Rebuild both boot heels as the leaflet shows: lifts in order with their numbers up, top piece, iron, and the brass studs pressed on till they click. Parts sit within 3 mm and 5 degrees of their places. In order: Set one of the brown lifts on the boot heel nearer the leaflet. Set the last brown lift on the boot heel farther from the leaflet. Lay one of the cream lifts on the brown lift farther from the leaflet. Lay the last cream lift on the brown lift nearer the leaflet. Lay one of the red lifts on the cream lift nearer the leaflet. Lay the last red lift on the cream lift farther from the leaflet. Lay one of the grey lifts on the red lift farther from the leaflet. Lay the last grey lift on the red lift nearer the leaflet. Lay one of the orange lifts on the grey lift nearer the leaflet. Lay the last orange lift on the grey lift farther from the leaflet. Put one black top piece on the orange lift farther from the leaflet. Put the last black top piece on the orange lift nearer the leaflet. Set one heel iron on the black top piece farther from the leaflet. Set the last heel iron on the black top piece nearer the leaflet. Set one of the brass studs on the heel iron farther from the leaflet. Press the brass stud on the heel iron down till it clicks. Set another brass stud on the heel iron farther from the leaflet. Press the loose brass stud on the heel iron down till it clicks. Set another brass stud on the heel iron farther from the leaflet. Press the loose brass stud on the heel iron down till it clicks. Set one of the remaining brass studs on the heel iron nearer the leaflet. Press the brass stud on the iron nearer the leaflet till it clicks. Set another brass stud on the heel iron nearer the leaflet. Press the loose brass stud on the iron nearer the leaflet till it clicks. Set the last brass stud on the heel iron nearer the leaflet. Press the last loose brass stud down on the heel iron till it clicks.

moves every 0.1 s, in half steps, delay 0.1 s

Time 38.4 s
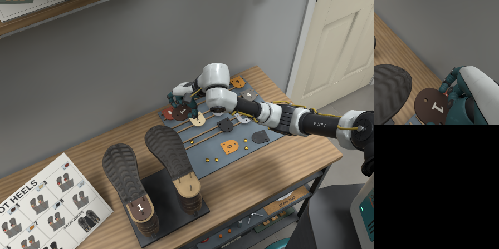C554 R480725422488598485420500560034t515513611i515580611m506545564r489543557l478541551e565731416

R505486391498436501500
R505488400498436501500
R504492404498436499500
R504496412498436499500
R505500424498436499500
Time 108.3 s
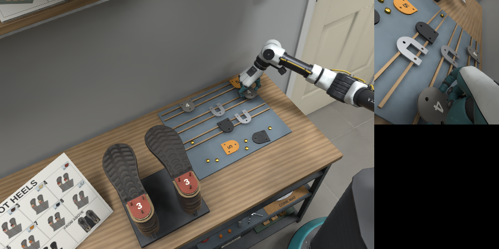C554 R547790499500600501413501451034t515513613i515580613m506544564r490541557l479541552e628746462

R503480497
Rr500501499
hold
R501496498
hold
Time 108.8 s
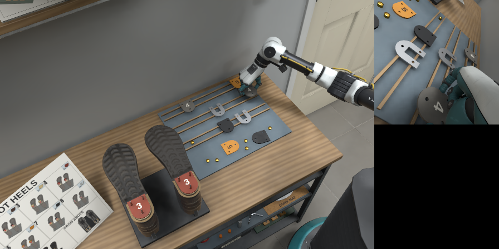C554 R547787499500600501413501451035t515513613i515580613m506545563r490542556l478541551e628745463

R500492494
R490478478
R477460459
R464444435
R456434419
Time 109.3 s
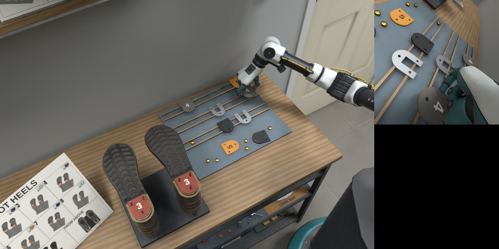C554 R543782494500600501413501451035t515513613i515580613m506545563r490542556l478541551e628746462

R451432409
R451430407
R452432405
R452432403
R452434403
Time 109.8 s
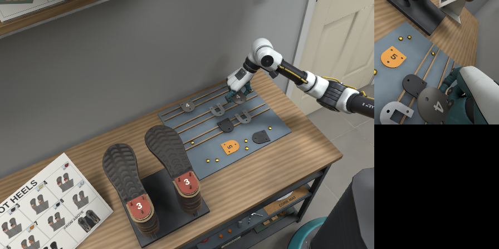C554 R531766470500600501413501451035t515513613i515580613m506545563r490542556l478541551e618750456

R452436403
R450436404
R449436402
R451438401
R451440401
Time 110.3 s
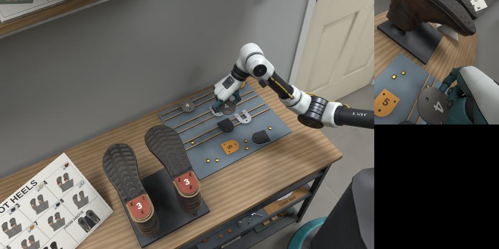C554 R517750445500600501413500451035t515513613i515580613m506545563r490542556l478541551e597750438

R451442401500502500500
R451442401
R451444399
R450444397
R450448395
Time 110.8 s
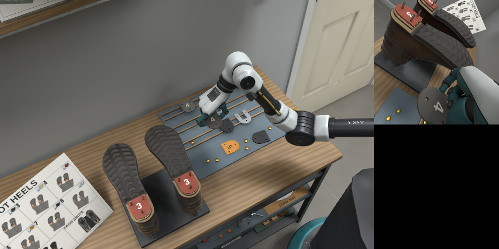C554 R504736420500600501412501452035t515513613i515580613m506545563r490542556l478541551e579741414

R450450395501500502500
R450456397
R450462395
R450476395
R454492405
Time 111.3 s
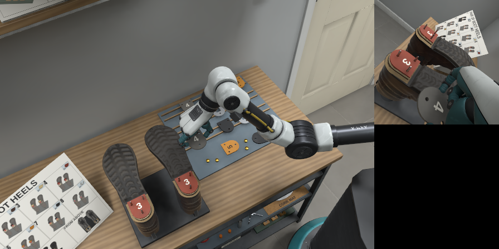C554 R490725393500600501412501452035t515513613i515580613m506545563r490542556l478541551e571725393

R468512432
R482524461
R492522484
R498510492
hold
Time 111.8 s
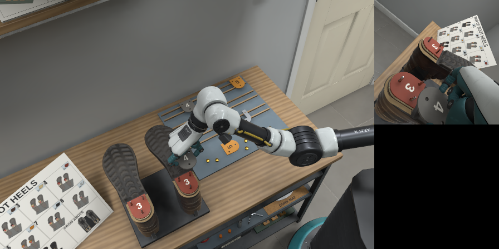C554 R483729380500600501412500452035t515513613i515580613m506545563r490542556l478541551e571720384

hold
hold
hold
R504500474
R504504451500502500500
R504506437501502502500
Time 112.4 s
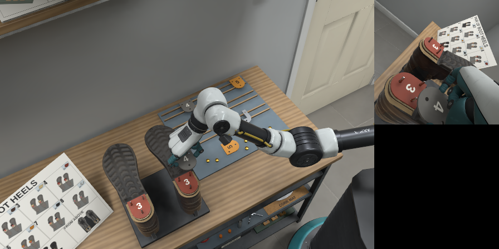C554 R483729379500600501412500452035t515513613i515580613m506545563r490542556l478541551e571721383

R504506443
R503510458
R502514477
R501516489
R503516497
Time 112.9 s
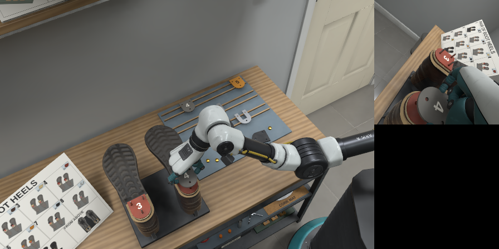C554 R484733367499600501412499453035t515513613i515580613m506545563r490542556l478541551e573723375

R503514497502500501500
R503514497505500503500
R503516497510500506500
R503516497515500509500
R503510495512500507500
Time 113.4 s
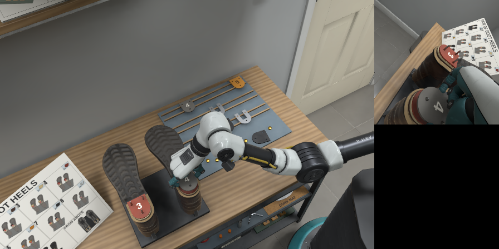C554 R484737367497600504412499453035t515513613i515580613m506545563r490542556l478541551e574728374

hold
R502498499502500499500
hold
hold
R503496497t501505499i501496499
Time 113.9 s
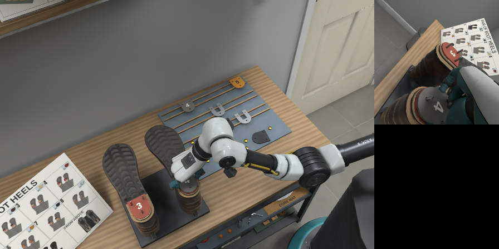C554 R483739367494599510412499453035t515513613i515580613m506545563r490542556l478541551e575729372

R503494497t499500500i500499500
R503492497t500498504i500502504
R501488498t500496507i500504507
R501482498t500494510i500508512m500499503r500499502l500499501
R503474497t501494507m500500506r500497503l501497503
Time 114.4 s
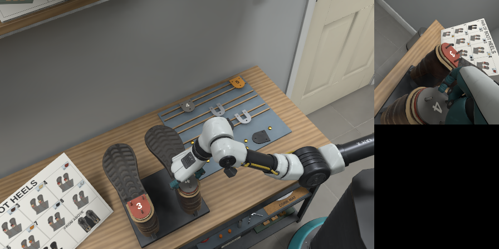C554 R483738367494599510412500453039t515510617i515583617m506545563r490542556l478541551e575729372

R503468497t500496504i500504504m500500506r500499506l500498505
R501468498t500498501i500501500m500500506r500500504
R502474499t500498500m500499505r500500503l500500502
R502482499m500499504r500500502l501500502
Rm500500502r500500502
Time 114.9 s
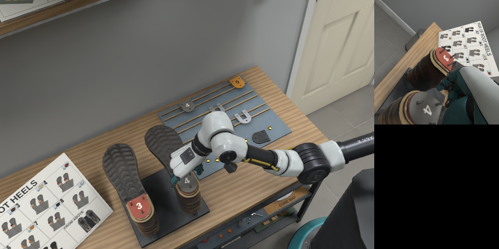C554 R483732367494599510412499453049t515503625i515591626m506544572r490540562l478539556e574724372

Rt499500500r500500502l501500502
Rr500500502l500500502
Rr500500502
hold
B501500501
B502501502
